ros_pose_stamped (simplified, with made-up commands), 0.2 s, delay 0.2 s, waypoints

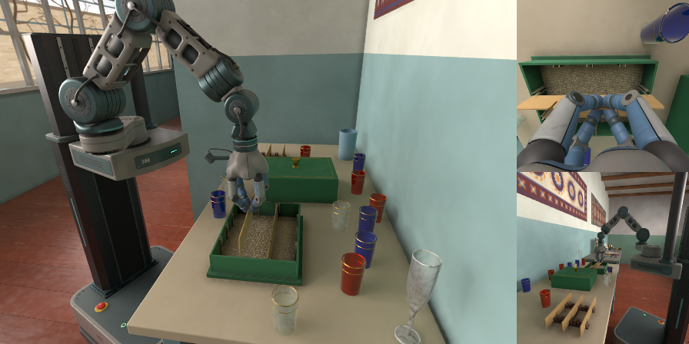R 534 32 105, 2 3 -100, 35 94 4, 4, tips 0 -11 157, 12 0 157, 0 11 157, -12 0 157. Base. Camera 933 -508 481, -52 76 -39, 83 56 -2
pose: {position: {x: 0.5341, y: 0.0316, z: 0.1054}, orientation: {x: 0.176, y: 0.984, z: 0.018, w: 0.007}}
gripper: {position: 0.0037}
thumb: {thumb_x: 0.0000, thumb_y: -0.0112, thumb_z: 0.1572}
index: {index_x: 0.0118, index_y: 0.0000, index_z: 0.1566}
middle: {middle_x: 0.0000, middle_y: 0.0115, middle_z: 0.1570}
ring: {ring_x: -0.0117, ring_y: 0.0000, ring_z: 0.1570}
base: {forward: 0.0000, left: 0.0000, turn_left: 0.000}

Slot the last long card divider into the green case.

pose: {position: {x: 0.5352, y: 0.0299, z: 0.0979}, orientation: {x: 0.176, y: 0.984, z: 0.017, w: 0.010}}
gripper: {position: 0.0000}
thumb: {thumb_x: 0.0000, thumb_y: 0.0008, thumb_z: 0.1505}
index: {index_x: -0.0043, index_y: 0.0000, index_z: 0.1473}
middle: {middle_x: 0.0000, middle_y: -0.0063, middle_z: 0.1464}
ring: {ring_x: 0.0062, ring_y: 0.0000, ring_z: 0.1464}
base: {forward: 0.0001, left: 0.0000, turn_left: 0.000}
